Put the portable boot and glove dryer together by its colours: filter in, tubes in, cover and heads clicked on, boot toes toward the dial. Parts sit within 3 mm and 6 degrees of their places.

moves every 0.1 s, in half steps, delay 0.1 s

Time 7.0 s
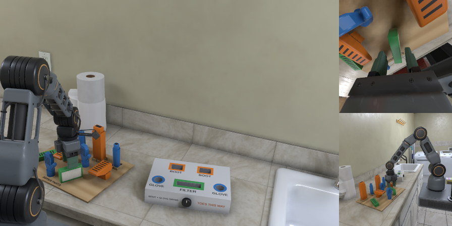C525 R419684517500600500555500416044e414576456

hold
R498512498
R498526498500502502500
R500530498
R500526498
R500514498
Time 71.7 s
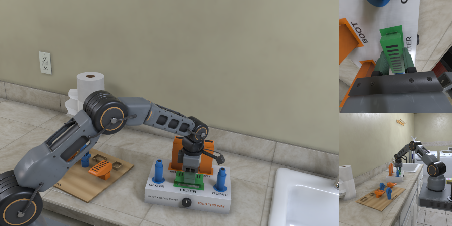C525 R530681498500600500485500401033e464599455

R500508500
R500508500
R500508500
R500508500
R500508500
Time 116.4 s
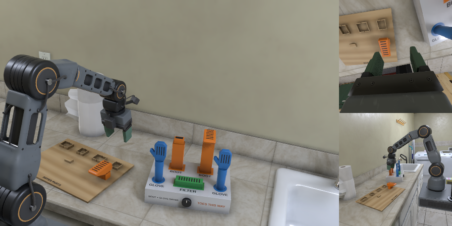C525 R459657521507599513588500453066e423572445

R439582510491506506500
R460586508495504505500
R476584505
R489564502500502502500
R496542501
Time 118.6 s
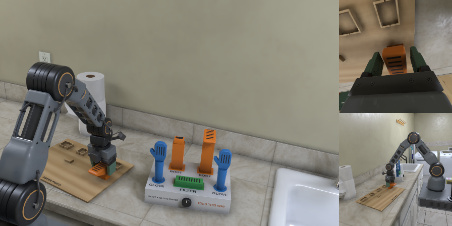C525 R449695523504600507586500449066e427583465

hold
hold
R500498500500500500465
hold
hold
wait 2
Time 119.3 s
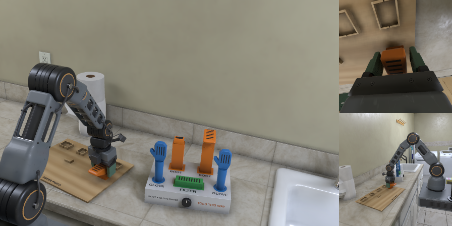C525 R449695523504600507586500449054e428583465

hold
hold
hold
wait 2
R500480500
R500456500
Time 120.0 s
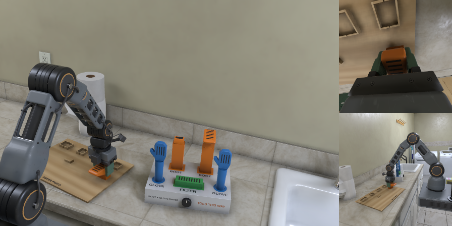C525 R449694523504600507586500449043e427583464

R500426500
R504406499
R510394500
R518392502500498500500
R530392502498494500500
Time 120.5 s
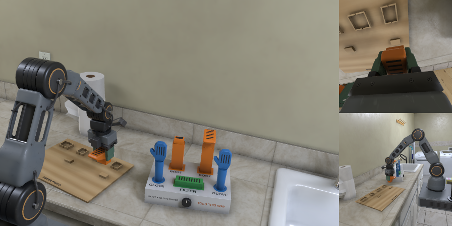C525 R450672523504600508586501449043e423575452

R543396501498492500500
R563406501500490500500
R583422503500488500500
R601446505500484500500
R615468506500482500500
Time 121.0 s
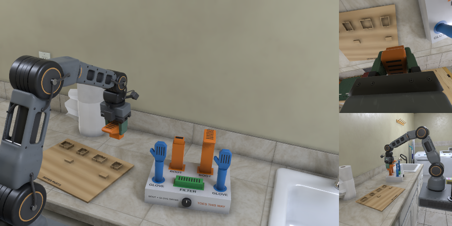C525 R467646524503600508591501458043e428575449

R622480503500482498500
R624486504500482498500
R622490505500480498500
R620494505500480500500
R612500503500484500500
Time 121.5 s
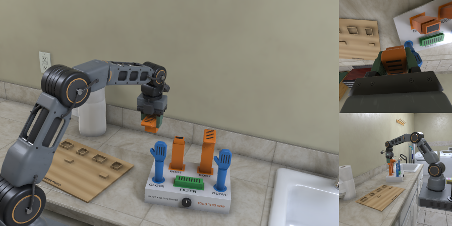C525 R503641525501600509597501477043e446586458

R600506503500486498500
R569512504500490498500
R538516504500494498500
R514514503
R504510501
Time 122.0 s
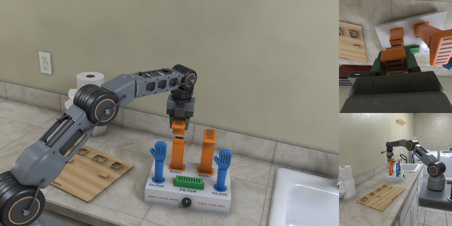C525 R519644526501600509599501485043e457598463

R500506500
hold
hold
R500500500
hold
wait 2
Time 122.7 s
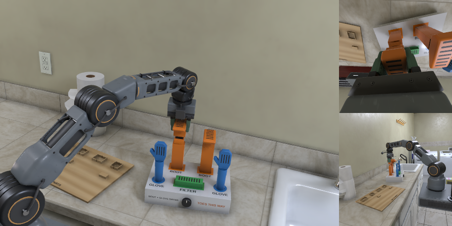C525 R520645526501600509599500485043e457598463

R500502500
R500504500
R498506502500498500500
R498508502
R500508500
R500508500
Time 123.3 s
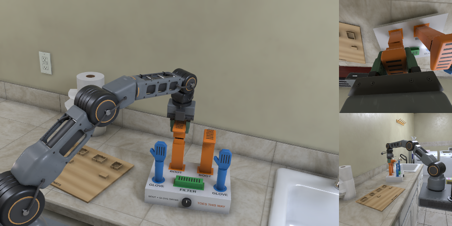C525 R519647526501600509599500486043e457598464

R500508500
R500506500
R500506500
R500508500
R500508500
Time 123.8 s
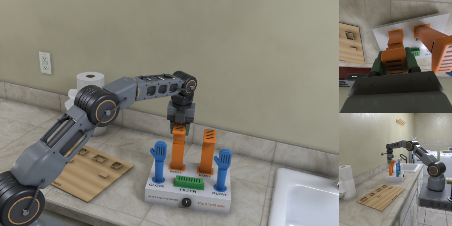C525 R519650526501600509599500486043e457598464

R500508500
R500508500
R500508500
R500512500
R500514500
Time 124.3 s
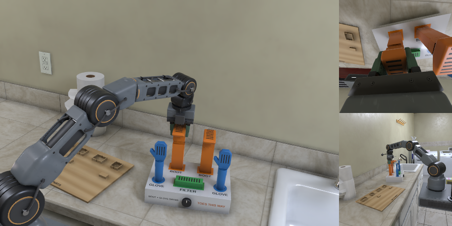C525 R519651526501600509599500486043e457598464

R500516500
R500514500
R500510500
hold
hold
R500514500
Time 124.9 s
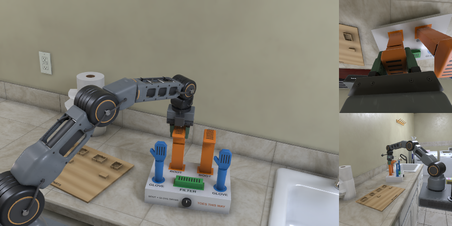C525 R519652526501600509599500486043e457598464

R500520500
R500524500
R500528500
R500534500
R502536500
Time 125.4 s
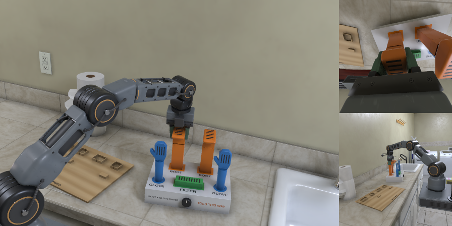C525 R519654526501600510599500486043e457598464

hold
R502530502
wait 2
R502522500
R502514500
R502508500
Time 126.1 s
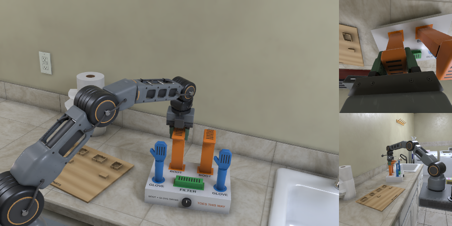C525 R519654526501600510599500486043e457598464

R500502500498500500517
R500500500
R500500500500500500500
hold
hold
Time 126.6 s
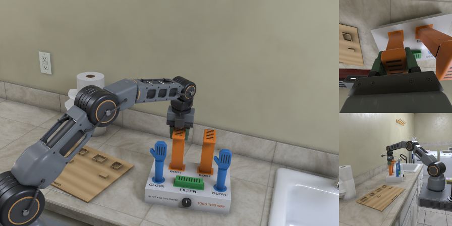C525 R519654526501600509599501486053e457598464

R500500500
R500496498
R500480498
R499460496
R492442488
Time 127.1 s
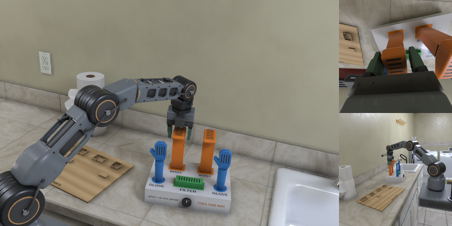C525 R519651525501600509599500486060e457597463

R484432478498500500510
R467438462
R450452448498500502520
R439462440496500501500
R436470437496500501515
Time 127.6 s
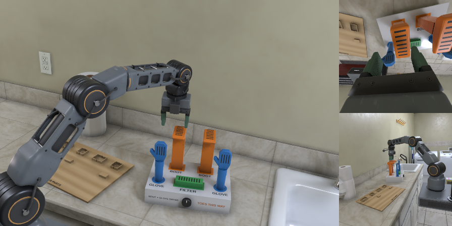C525 R509634514501600507599500486080e446583453

R436476437496500501500
R439476440496500501505
R451480453
R466488468498500502500
R483496484
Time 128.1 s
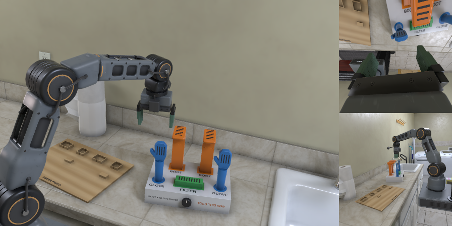C525 R495629501501600505599500486094e432573441

hold
R500500500
hold
hold
hold
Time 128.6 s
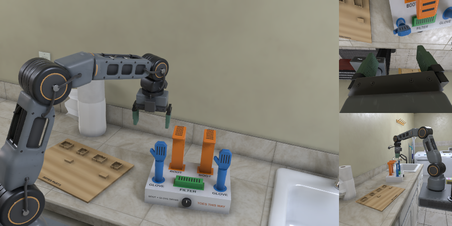C525 R494629500500600504599500486094e432573440

hold
hold
hold
hold
hold
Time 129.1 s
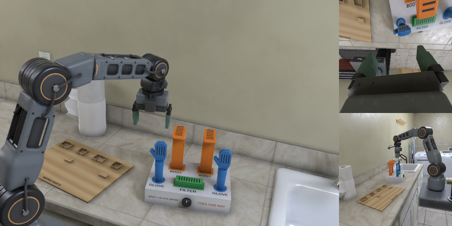C525 R494629500500600504599501486094e432573440

done
